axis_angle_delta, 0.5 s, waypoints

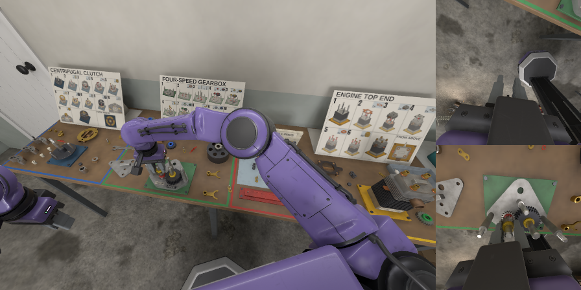R 522 123 93, 3 -1 -100, -17 -99 0, 25. L 356 364 160, 0 0 -100, -27 -96 0, 23. Base. Camera 126 -18 633, 64 -16 -75, -24 -97 0

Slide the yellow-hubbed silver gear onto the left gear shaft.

right position: 0.0 0.0 -2.2; rotation: -0.71 0.09 -0.70 0.5; gripper: 0.0
left position: 0.0 0.0 0.0; rotation: 0.07 -0.22 0.97 0.3
base: 0.0 0.0 -0.1
